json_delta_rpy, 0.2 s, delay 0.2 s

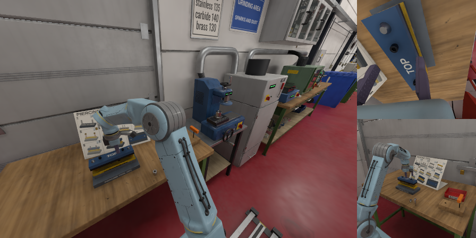R 569 136 154, 1 0 -100, -99 10 -1, 66. Base. Camera 16 134 585, 73 -49 -48, -56 -83 0

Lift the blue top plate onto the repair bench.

{"arm": {"position": {"x": -0.4, "y": 4.7, "z": 0.1}, "rotation": {"roll": -0.1, "pitch": 0.0, "yaw": 0.6}}}
